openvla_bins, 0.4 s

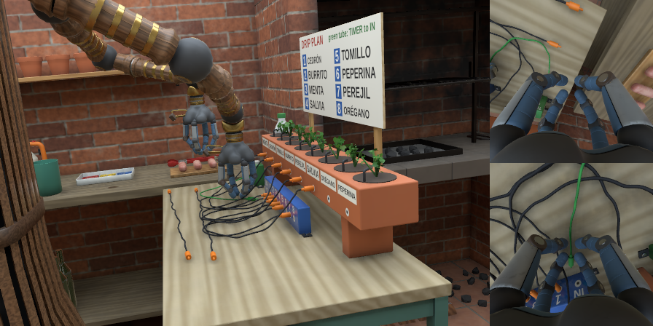R -19 101 1529, 8 98 20, 89 -16 43, 26, tips 0 -23 179, 23 0 179, 0 22 179, -22 0 179. L -170 -54 1752, 8 98 20, -97 3 26, 26, tips 0 22 179, 23 0 179, 0 -23 179, -23 0 179. Base. Camera 434, -9 -98 -20

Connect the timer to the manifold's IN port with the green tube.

131 140 130 128 128 128 34 128 128 128 128 128 128 128 128 128 128 128 128 128 128 128 128 128 128 35 128 128 128 128 128 128 128 128 128 128 128 128 128 128 128
